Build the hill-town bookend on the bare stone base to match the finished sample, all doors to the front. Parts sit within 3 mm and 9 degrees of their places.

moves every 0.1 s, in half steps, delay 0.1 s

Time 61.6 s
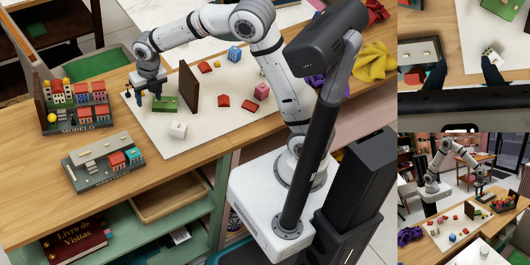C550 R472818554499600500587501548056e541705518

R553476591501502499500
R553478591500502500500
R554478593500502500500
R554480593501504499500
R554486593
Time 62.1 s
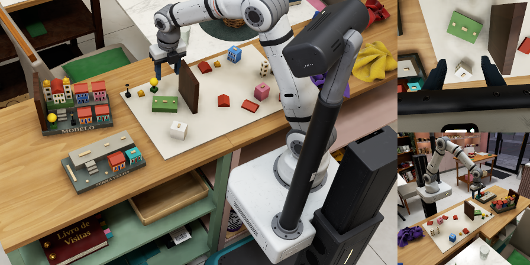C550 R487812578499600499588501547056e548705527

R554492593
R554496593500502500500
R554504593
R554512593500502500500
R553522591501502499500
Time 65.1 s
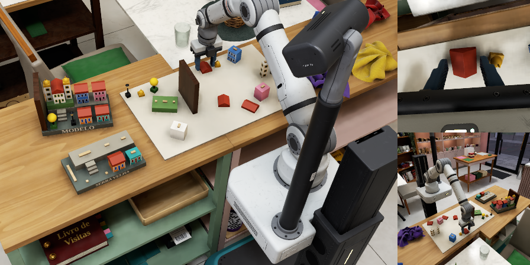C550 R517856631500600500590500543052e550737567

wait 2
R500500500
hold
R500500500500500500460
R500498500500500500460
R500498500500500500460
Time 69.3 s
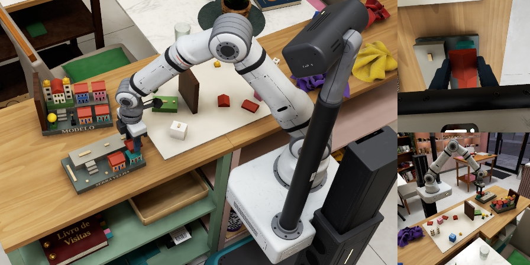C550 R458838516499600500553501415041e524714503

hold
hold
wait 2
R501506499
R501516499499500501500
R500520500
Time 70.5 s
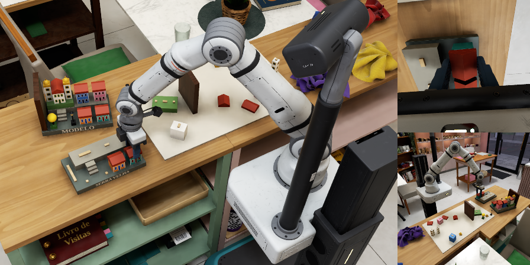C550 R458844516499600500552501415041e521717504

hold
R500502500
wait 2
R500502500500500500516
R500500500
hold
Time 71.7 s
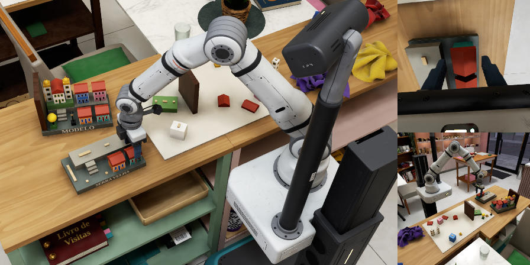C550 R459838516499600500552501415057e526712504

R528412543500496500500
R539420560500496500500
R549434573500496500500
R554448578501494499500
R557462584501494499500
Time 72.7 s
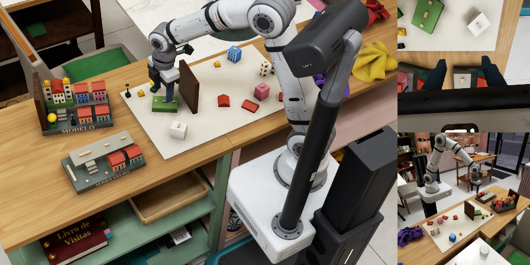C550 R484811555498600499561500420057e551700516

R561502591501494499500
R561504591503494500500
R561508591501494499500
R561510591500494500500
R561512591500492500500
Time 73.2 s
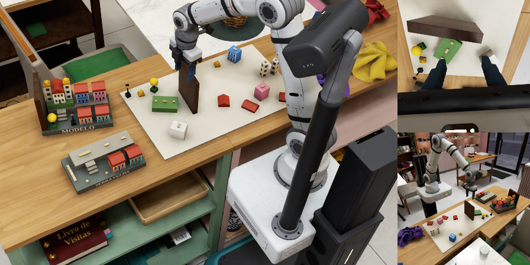C550 R501812579499600500565500424057e556701526

R561512591501492499500
R560514590501494499500
R560516590501494499500
R561518591501494499500
R560520590501494499500
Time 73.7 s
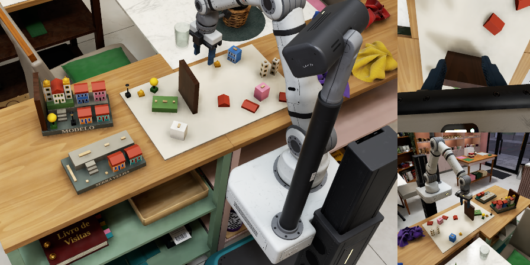C550 R517816604499600500570500428057e559707540

R560522590501494501500
R561524588501494501500
R560528587501494499500
R557534587501494499500
R556540585501494499500
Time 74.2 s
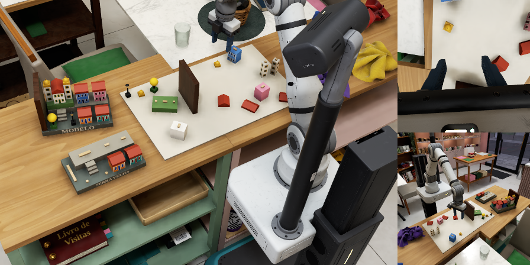C550 R533823627499600500574500433057e564717556

R556546580500494500500
R546554567500494500500
R535558553503496500500
R519550531503498500500
R510536513
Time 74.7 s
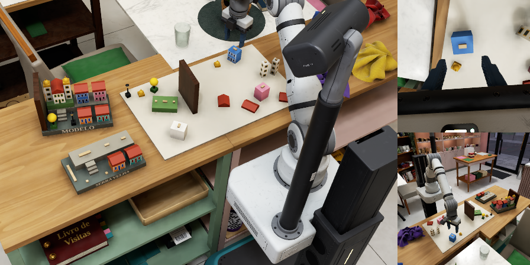C550 R545837645499600500577500436057e567730569

R503520503
hold
hold
hold
hold
R499512499
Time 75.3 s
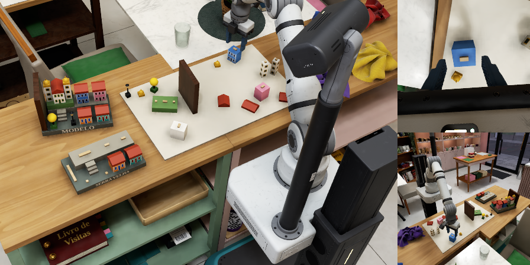C550 R546840646499600500577501436057e567731570

R500526497
R500538497
R501538499
R500532500
R500524500
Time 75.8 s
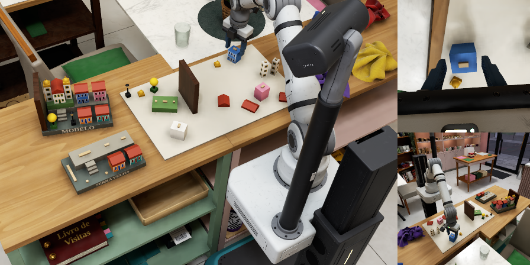C550 R546848646499600500577501436057e566735573

R500512500
hold
hold
R500500500500500500460
R500500500500500500460
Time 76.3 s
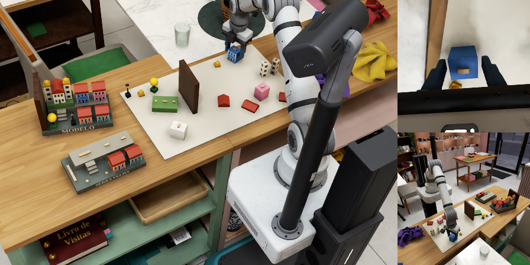C550 R546851646499600500577501436055e566736573

R500500500500500500460
R500500500500500500460
R500500500500500500490
R500500500500500500490
R500496500500500500490
R499476499
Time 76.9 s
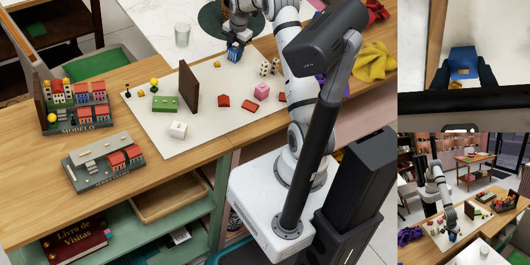C550 R546851646499600500577501436040e566736573

R497452497
R493424490500498500500
R486406483500494500500
R476398473500492500500
R465402461499488499500
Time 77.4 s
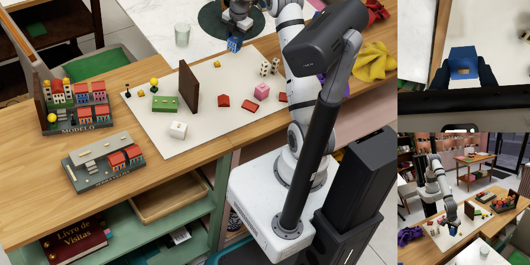C550 R543831643499600501579501439040e566725565

R455412449499486499500
R447422440500482500500
R440434433500480500500
R434444427499480501500
R430456423497478500500
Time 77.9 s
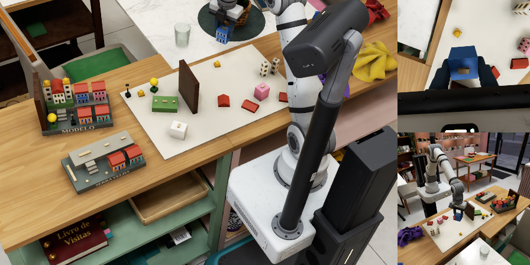C550 R528811626500600501588501453040e563712549

R430466420499476501500
R427474417500476500500
R427480417500476500500
R425486417500476500500
R425490417499476501500
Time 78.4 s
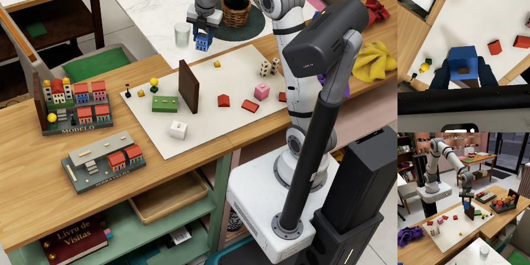C550 R508804605500600501596500473040e557705536

R426496416497476500500
R426498416499476501500
R426502416500476500500
R426504416500476500500
R425506417499476501500
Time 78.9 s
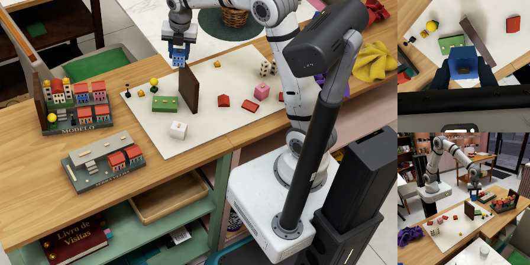C550 R488804582500600501600500496040e550703526

R425508417499476501500
R426510416499476501500
R426512416500476500500
R425512417500476500500
R425516417499476501500
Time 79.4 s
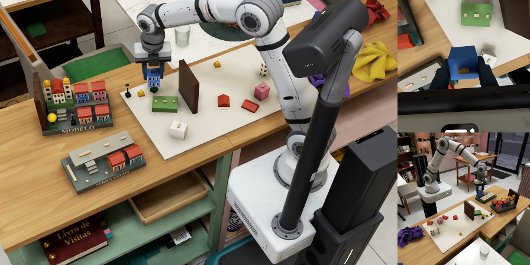C550 R468807560500600500598500518040e540706518

R427520417499476501500
R426524419499476501500
R426530419500476500500
R429536421500476500500
R433544423499478501500
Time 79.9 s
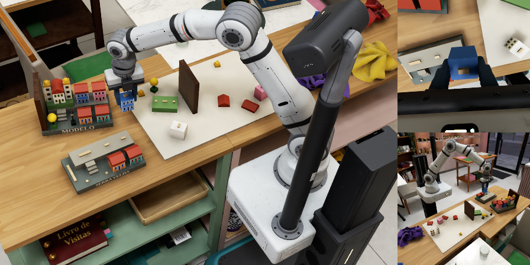C550 R449815538500600500592500539040e527713512

R437554430499480501500
R448564444500484500500
R462568459501488501500
R480558477500494503500
R493540490
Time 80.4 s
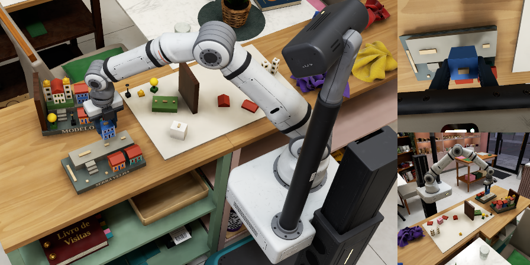C550 R437831524500600500586500551040e515724507

R499520499
R500506500500498500500
hold
hold
R500508500
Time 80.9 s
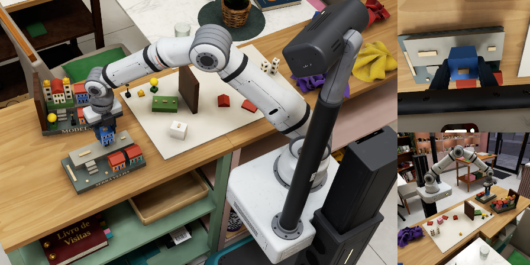C550 R436834524499600500585501552040e514725507

R500518497499500499500
R500524497
R500520500
R501516501
R500512500
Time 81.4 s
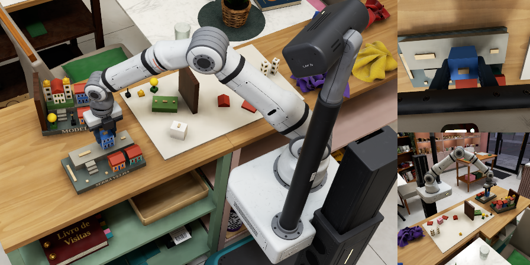C550 R436839524500600499585500552040e512727508

R500510500
R500508500
hold
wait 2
R501500499500500500511
hold
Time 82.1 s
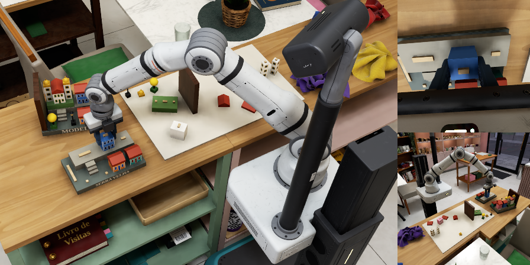C550 R436840524500600499586500552040e511728508

hold
R500500500
hold
hold
R500488500
R500468503
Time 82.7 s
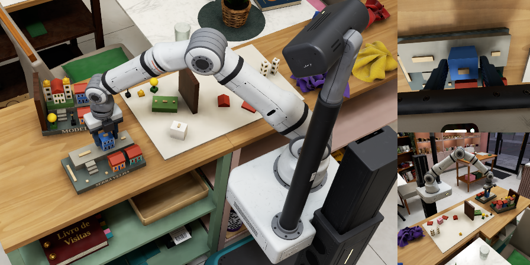C550 R436840524500600499585500552051e511728508

R503444517
R507428535
R511428557500502500500
R513442579
R516460596500504500500
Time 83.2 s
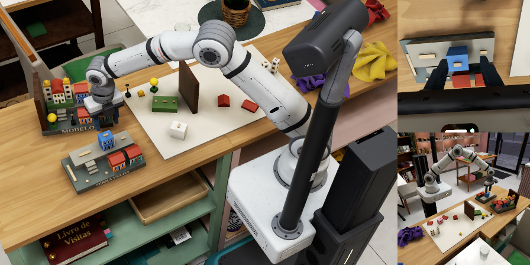C550 R438825533500600499586501551051e518722512

R517478603500504500500
R517492606500504500500
R517502606501504499500
R517510606501504499500
R517514606500504500500
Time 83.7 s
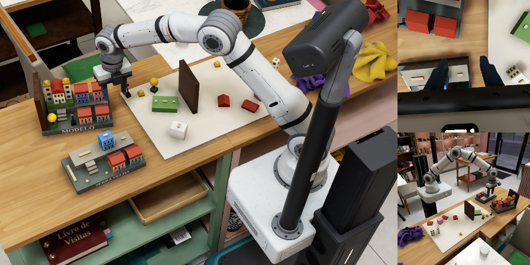C550 R442821561500600499588500548051e519726526

R517524603500504500500
R516534599503504500500
R515548586503504500500
R512558567
R508556543
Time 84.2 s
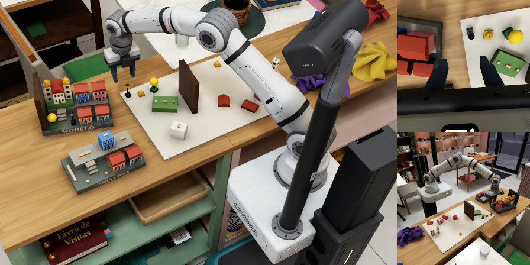C550 R447830586500600500589500545051e518737539

R503544520
R500528506
hold
R500502500
hold
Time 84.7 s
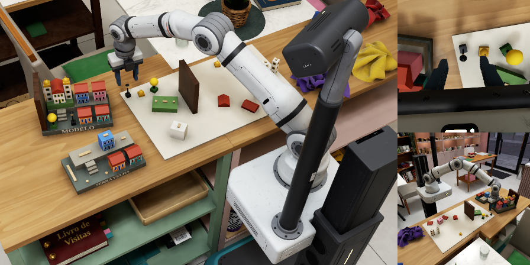C550 R447839591500600500589500545051e517741542

hold
hold
R500486500500510500480
R500472500500520500500
R500470500500534500500
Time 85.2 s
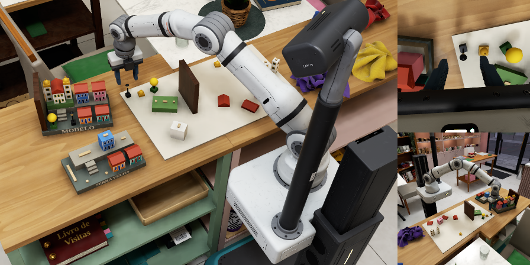C550 R447836591500600500592500539049e517740541

R501478499500548500500
R499486499500556500500
R499490499500560500500
R500494500500562500500
R500498500500562500500
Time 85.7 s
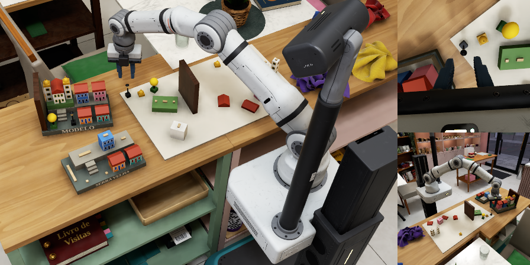C550 R447832590500600500599500489031e518738541

R500500500500562500500
R499502499501562501500
R500504500501560501500
R500508500500560500500
R500514500500554500500
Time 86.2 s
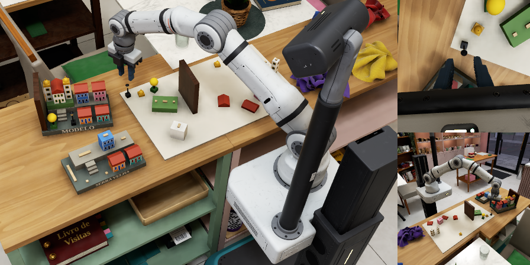C550 R447833590500600500578501437031e518739541

R500520500500546500500
R501522499500532500500
R501522499500518500500
R500514500
hold
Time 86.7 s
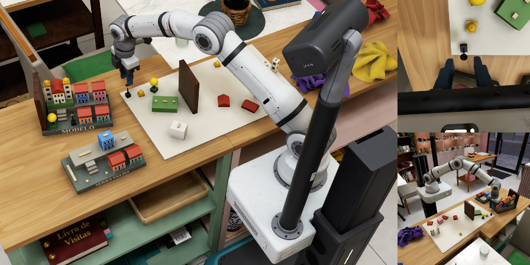C550 R447839590500600500559500419031e517741542

R500500500
hold
R500502500
R501514499
R501528499
R500544500500502500500
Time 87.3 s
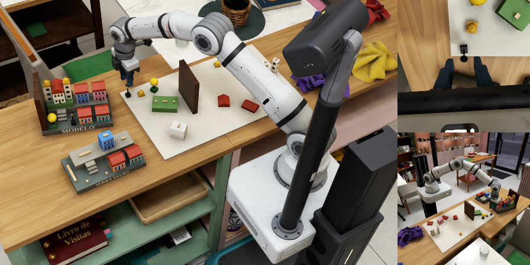C550 R447842590500600500559500419031e516742542

R500554500
R500556500
R500552500
R501540499
R501528499
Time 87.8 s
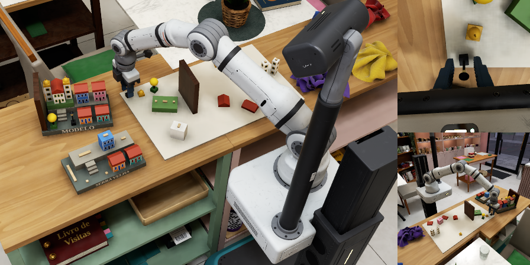C550 R447855590500600500558500419031e513749544

R500514500
hold
hold
hold
R501498499500500500468
hold
